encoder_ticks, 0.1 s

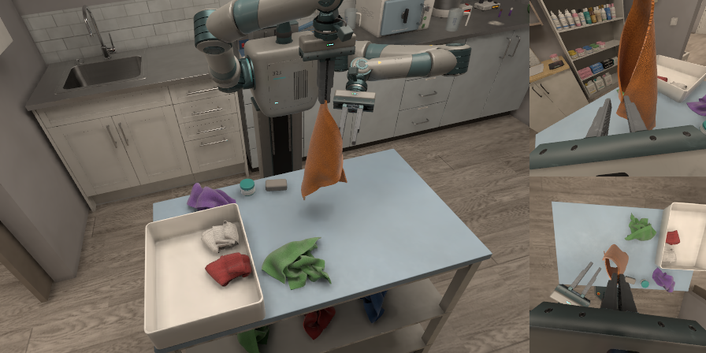R joints 132 13 -100 67 -52 105 -119, 596 -52 1307, 0 0 -100, -9 -100 0, 4. L joints 101 42 -87 142 43 -71 79, 572 43 1131, 75 -47 -47, -53 -85 0, 30. Torso joints 664. Base. Camera 1363 -387 1761, -74 14 -66, 25 96 -7
3550,2193,906,2813,1457,3247,693,4,3197,2523,1063,3663,2540,1241,2949,30,664,0,0,2048

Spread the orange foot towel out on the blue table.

3551,2193,906,2812,1457,3247,693,6,3197,2523,1063,3663,2540,1241,2949,30,664,0,0,2048
